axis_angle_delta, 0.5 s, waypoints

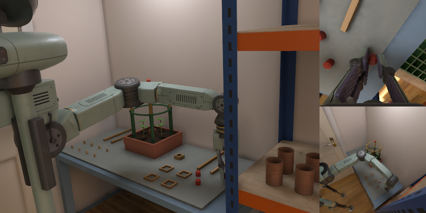R 603 -432 47, -1 0 -100, 32 -95 0, 16. Base. Camera -314 -734 543, 83 50 -25, 50 -87 -7

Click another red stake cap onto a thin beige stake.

position: 8.1 11.7 13.0; rotation: -0.01 -0.02 1.00 21.0; gripper: 0.0
base: 0.0 0.0 0.0
